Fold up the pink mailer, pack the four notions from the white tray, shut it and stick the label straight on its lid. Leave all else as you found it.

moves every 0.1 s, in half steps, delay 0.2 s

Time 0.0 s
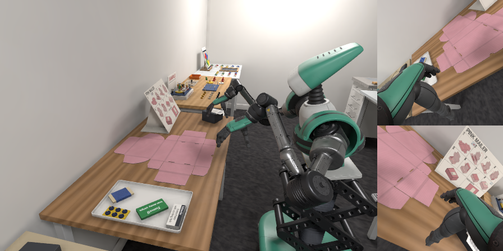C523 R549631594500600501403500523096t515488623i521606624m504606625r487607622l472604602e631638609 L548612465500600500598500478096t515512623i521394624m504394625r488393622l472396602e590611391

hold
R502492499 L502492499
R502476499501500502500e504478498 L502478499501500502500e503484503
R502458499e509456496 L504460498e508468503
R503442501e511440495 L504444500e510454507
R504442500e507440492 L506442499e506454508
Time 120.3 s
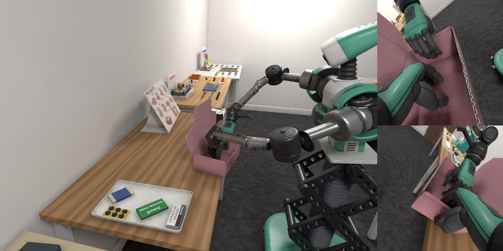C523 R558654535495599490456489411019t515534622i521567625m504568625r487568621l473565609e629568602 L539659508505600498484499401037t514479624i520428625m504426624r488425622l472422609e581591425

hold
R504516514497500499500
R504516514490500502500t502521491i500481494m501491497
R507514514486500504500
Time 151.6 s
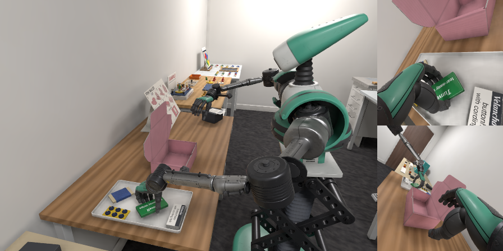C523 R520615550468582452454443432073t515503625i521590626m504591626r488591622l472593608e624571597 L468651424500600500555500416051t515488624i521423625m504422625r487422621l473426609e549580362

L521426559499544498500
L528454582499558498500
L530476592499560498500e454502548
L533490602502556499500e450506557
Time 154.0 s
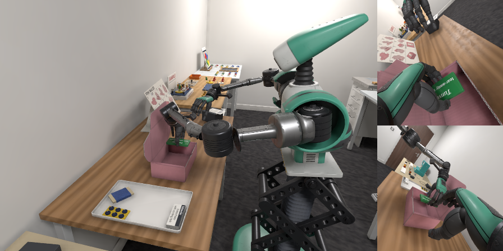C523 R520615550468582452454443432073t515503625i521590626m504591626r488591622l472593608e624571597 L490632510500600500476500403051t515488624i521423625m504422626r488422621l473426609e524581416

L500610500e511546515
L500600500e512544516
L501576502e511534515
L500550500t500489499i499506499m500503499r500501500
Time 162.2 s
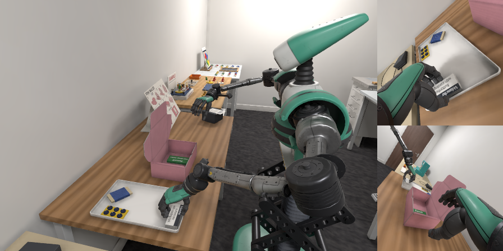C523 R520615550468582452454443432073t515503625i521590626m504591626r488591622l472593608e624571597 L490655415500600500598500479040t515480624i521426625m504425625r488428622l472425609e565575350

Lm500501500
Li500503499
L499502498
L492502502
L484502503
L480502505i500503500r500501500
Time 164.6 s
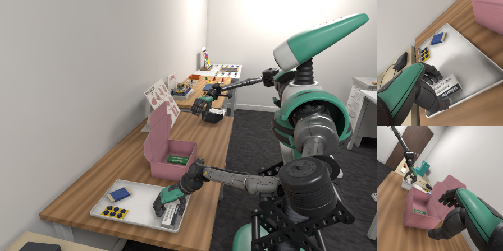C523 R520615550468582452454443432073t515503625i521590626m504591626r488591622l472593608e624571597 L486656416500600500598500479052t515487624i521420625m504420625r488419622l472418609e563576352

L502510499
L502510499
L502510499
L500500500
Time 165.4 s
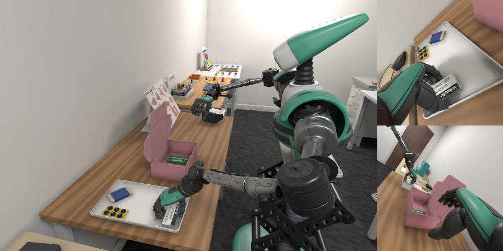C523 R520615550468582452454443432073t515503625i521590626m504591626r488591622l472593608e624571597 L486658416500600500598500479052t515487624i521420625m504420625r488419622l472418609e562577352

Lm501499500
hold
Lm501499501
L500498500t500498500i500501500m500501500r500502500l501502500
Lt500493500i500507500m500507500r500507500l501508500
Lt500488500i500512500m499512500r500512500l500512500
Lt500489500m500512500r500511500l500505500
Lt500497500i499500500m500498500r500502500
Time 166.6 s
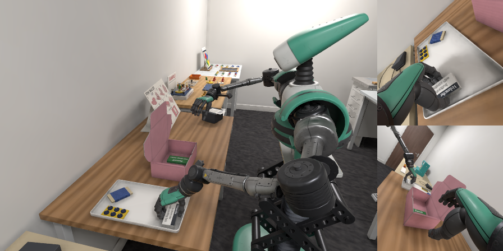C523 R520615550468582452454443432073t515503625i521590626m504591626r488591622l472593608e624571597 L486658416500600500598500479042t516481625i521424625m504424625r487426622l473426609e562577352

hold
hold
Lt500487498
L502490499
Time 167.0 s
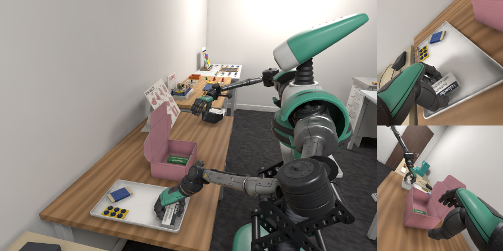C523 R520615550468582452454443432073t515503625i521590626m504591626r488591622l472593608e624571597 L486658416500600500598500479041t516480624i521425625m504425625r487426622l473428609e562577352

L502468499
L498438501500502500500
L498408505500506500500
L494398516500516500500
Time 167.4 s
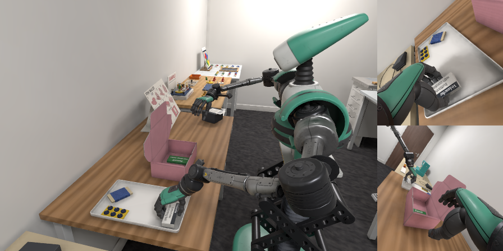C523 R520615550468582452454443432073t515503625i521590626m504591626r488591622l472593608e624571597 L486656416500600500598500479040t516481624i521426625m504426625r487427622l473428609e563576351

L488416536500538500500
L481444553500558500500
L479468563500566500500
L480482565500568500500
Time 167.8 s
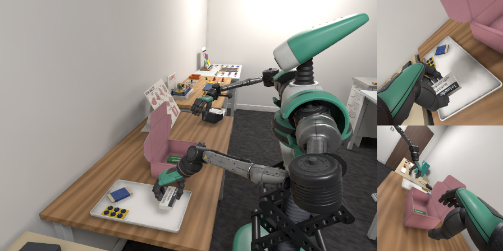C523 R520615550468582452454442432073t515503625i521590626m504591626r488591622l472593608e624571597 L484636421500600500593500462040t515481624i521426625m504426625r487427622l473429609e563573351

L482492564500568500500
L481494567500568500500
L483494572500566500500e437512550
L490494582501566502500
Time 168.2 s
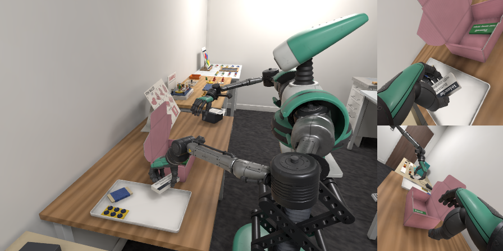C523 R520615550468582452454443432073t515503625i521590626m504591626r488591622l472593608e624571597 L480633434500600500565500424040t515481624i521426625m504426625r487427622l473429609e553576358

L495496593501566502500
L502498603500562500500
L511498612500554500500
L519498615501546502500e447510585
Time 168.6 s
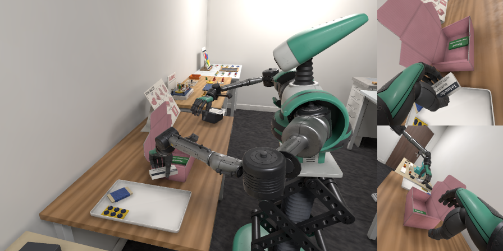C523 R520615550468582452454443432073t515503625i521590626m504591626r488591622l472593608e624571597 L478632451500600500524500403040t515481624i521426625m504426625r487427622l473428609e539580372

L524498617501540502500
L525498614501536502500
L528500615500536500500
L522498598500530500500t499486498m500502500r501502500
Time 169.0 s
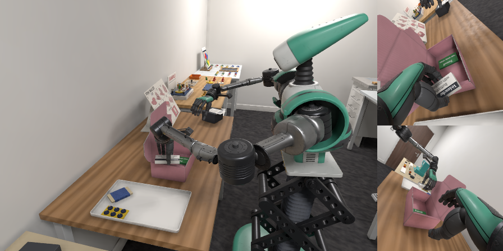C523 R520615550468582452454443432073t515503625i521590626m504591626r488591622l472593608e624571597 L481632472500600500496500400040t515481624i521426625m504426625r487427622l473429609e531581385

L514498558500518500500
hold
hold
hold
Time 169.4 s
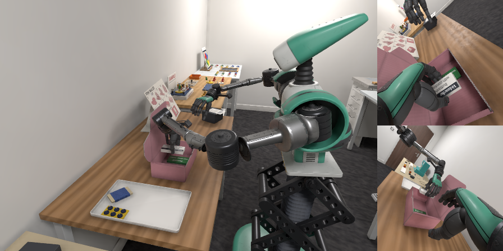C523 R520615551468582452454442432073t515503625i521590626m504591626r488591622l472593608e624571597 L485632491501600499475500403040t515480625i521425625m504425625r488426622l473429609e526583402

hold
hold
L498546501e502512504
L500592500e505532511
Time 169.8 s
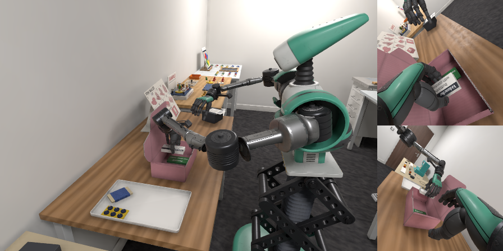C523 R520615550468582452454443432073t515503625i521590626m504591626r488591622l472593608e624571597 L485632490500600500475500403040t514480625i521425625m504425625r488426622l473429609e526583402

L502616499e510546515
L500600500e510542517
L500576500t501487497e507532514
L500550500t501490498i499506499r500502500
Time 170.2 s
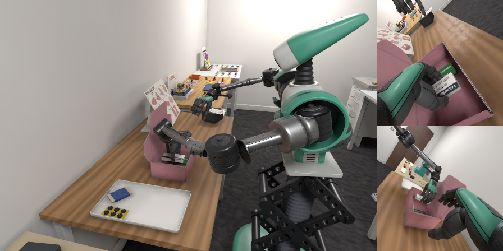C523 R520615550468582452454443432073t515503625i521590626m504591626r488591622l472593608e624571597 L485646491501600500475500403040t514480625i521425625m504425625r488426622l473429609e527588404

L502524499t500497500i500502500m500501500r500501500
Lt500501500i500499500m500499500r500499500l500499500
L500500500t500501500m500498500r500498500l500498500
Lt500501500i500498500m500497500r500497500l500497500
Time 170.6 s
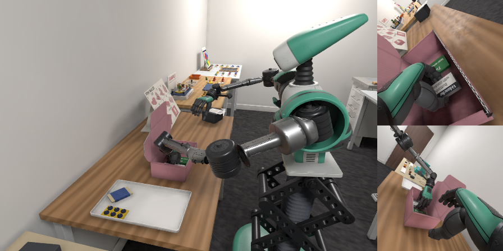C523 R520615550468582452454443432073t515503625i521590626m504591626r488591622l472593608e624571597 L485658491501600500475500403041t515481625i521425625m504425625r488426622l473429609e528593406

Lt500502500i500497500m500497500r500497500l500497500
Lt500506500i500494500m500494500r500494500l500493500
Lt500509500i500494500m500493500r500494500l500489500
Li500497500m500493500l500491500
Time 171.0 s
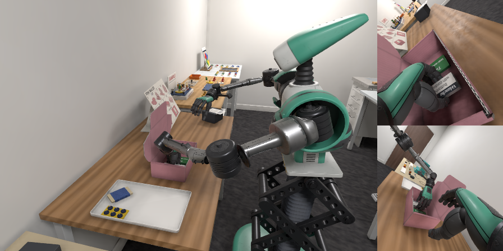C523 R520615550468582452454443432073t515503625i521590626m504591626r488591622l472593608e624571597 L485658491500600500475500403046t515483625i521422626m504422625r488423622l472425609e528593406

Lt500503500i500499500m500495500
Lt500499500m500496500
hold
hold
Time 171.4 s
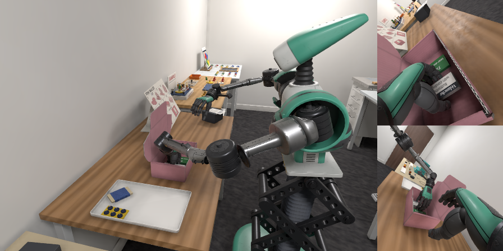C523 R520615550468582452454443432073t515503625i521590626m504591626r488591622l472593608e624571597 L485658491500600500475500403060t515491625i521418626m504415625r488417622l472415609e528593406

R512500503 L499462498t500498500m500501500r500499500l500499500
R526500508 L501424497t500496500i500501500
R534498511 L499400498t500497500
R534498511 L501404493t500501500i500498500r500498500l500498500e491456482
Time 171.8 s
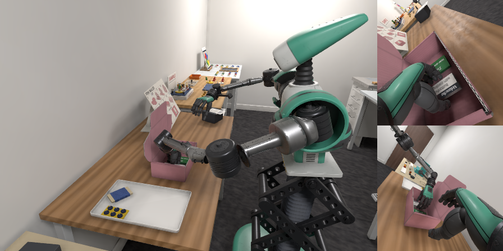C523 R521615551468582452454443432073t515503625i521590626m504591626r488591622l472593608e625571597 L485654491500600500475500403058t515489625i521418626m504414625r488417622l472415609e528593406

R533500509 L496410478500498500500t500505500i500497500e495456471
R533500509 L491422453500494500500i500497500
R533500509 L487454420499488498500t500504500i500497500m500499500r500498500l500499500
R531500510 L481480394499484498500t500503500i500497500m500498500r500497500l501499500
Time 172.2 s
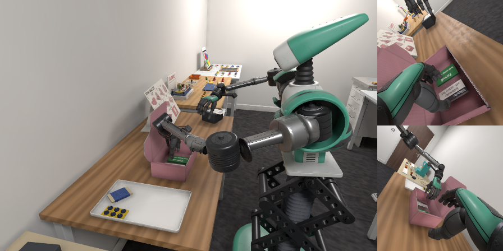C523 R528615553468582452454443432073t515503625i521590626m504591626r488591622l472593608e631570597 L485635488500600500476500403059t515490625i521416626m504415625r488415622l472412609e526584401

R532500507 L479498381499482498500
R532500507 L479500380500480500500t500503500i500498500m500498500r500498500l500498500e539490418
R533498509 L477500380500480500500e541486423
R532500511 L474500384500476500500t500503500i500498500m500498500r500498500l500498499
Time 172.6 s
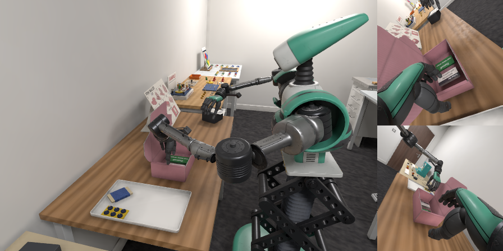C523 R535615555468582453454443432073t515503625i521590626m504591626r488591622l472593608e639569595 L480631464500600500489500401066t515493625i521413626m504413625r488412622l473411609e533581381

R532500511500502500500 L463506398499464498500m500498500
R531500510 L447508417499448498500i500498500m500497500r500498500l500497499
R531500510 L437510450500438500500m500498500
R531500510 L433512481500434500500t500502500i500498500m500498500r500498500l499495498
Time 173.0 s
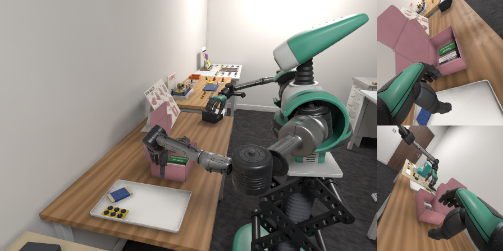C523 R541615557467582453454443432073t515503625i521590626m504591626r488591622l472593608e644569594 L475631445500600500509500400070t515496625i521411626m504411625r488411622l473412609e539580372

R531500510 L435514502500434500500
R531500510 L438512509498436501500e484490518
R520500506 L459508511499458503500
hold
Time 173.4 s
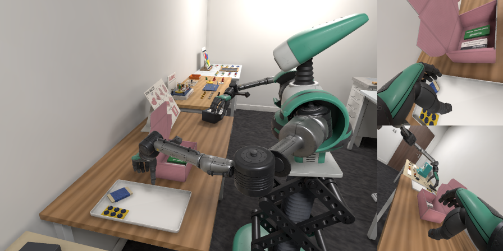C523 R547615558467582453454443432073t515503625i521590626m504591626r488591622l472593608e650568592 L461634440501600501552500415074t515497625i521409626m504409625r488409622l473410609e540580370

hold
hold
L500498500500500500500
B502502500
B509506500
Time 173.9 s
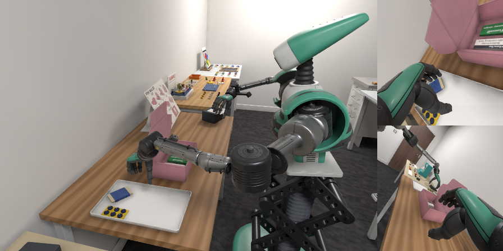C523 R549615559467582453454443432073t515503625i521590626m504591626r488591622l472593608e652567591 L458635441500600500563500422074t515498625i521409626m504409625r488409622l473410609e539578372

B519513500
B528519500
R489502496499500498500 B534523500
B536524500
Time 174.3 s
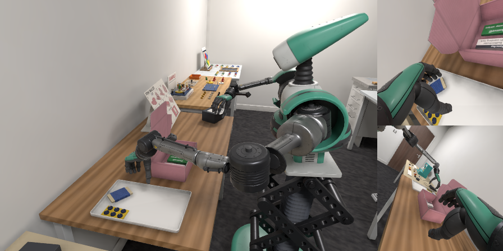C523 R545615557467582453454442432073t515503625i521590626m504591626r488591622l472593608e645567588 L453634439500600500563500422074t515498625i521409626m504409625r488409622l473410609e531578370

B535523500
B530520500
R505498502 B522515500
B512508500
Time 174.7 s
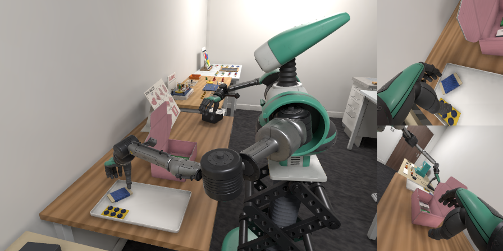C523 R527615551468582453453443433073t515503625i521590626m504591626r488591622l472593608e628567583 L436635433500600500563500422074t515498625i521409626m504409625r488409622l473410609e516578364

hold
hold
hold
hold
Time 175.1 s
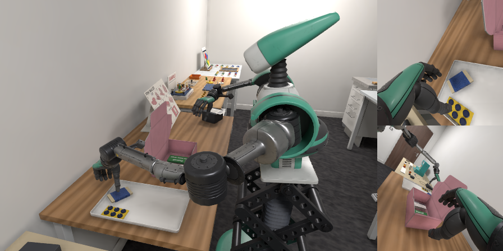C523 R522615549468582453453443432073t515503625i521590626m504591626r488591622l472593608e625567582 L431635431501600500563500422074t515498625i521409626m504409625r488409622l473410609e512578363

hold
hold
hold
hold
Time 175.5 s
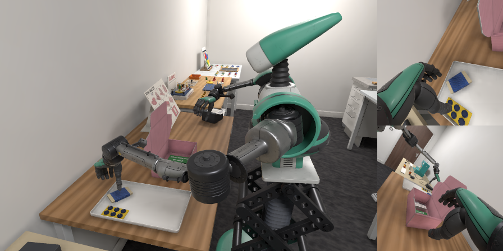C523 R523615549468582453454443433073t515503625i521590626m504591626r488591622l472593608e625567582 L431635431500600500563500422074t515498625i521409626m504409625r488409622l473410609e512578363

L508528527t500499500i500501500m500501500r500501500l499498499
L516560552t501497500
L521580568t501500500m500502500
L518574562t500499500m500501500
